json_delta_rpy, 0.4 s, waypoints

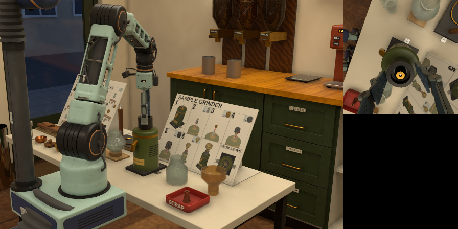R 474 219 218, 0 0 -100, 76 65 0, 67. Base. Camera -605 -959 656, 70 67 -26, 69 -72 0

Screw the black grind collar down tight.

{"arm": {"position": {"x": -0.1, "y": 0.2, "z": 0.1}, "rotation": {"roll": 0.4, "pitch": 0.0, "yaw": 50.2}}, "base": {"forward": 0.2, "left": 0.0, "turn_left": 0.0}}
